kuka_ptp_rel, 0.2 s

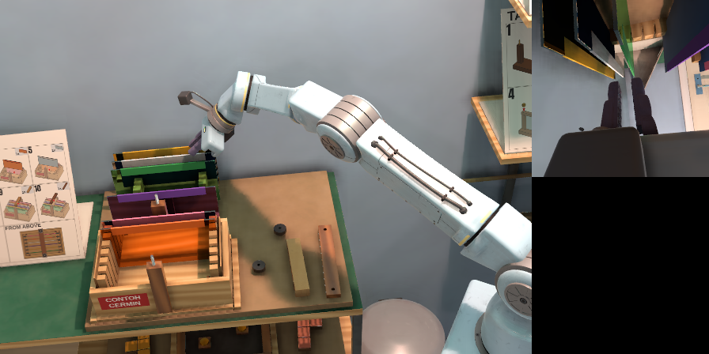R joints 12 67 -18 46 50 58 82, 846 -160 190, 63 32 -71, -50 87 -5, 13. Torso joints 589. Base. Camera 40 873 1218, 39 -64 -66, -88 -46 -7

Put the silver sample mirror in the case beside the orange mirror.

PTP_REL {A1 0.98, A2 3.37, A3 -0.75, A4 -6.67, A5 -1.09, A6 1.85, A7 2.13}
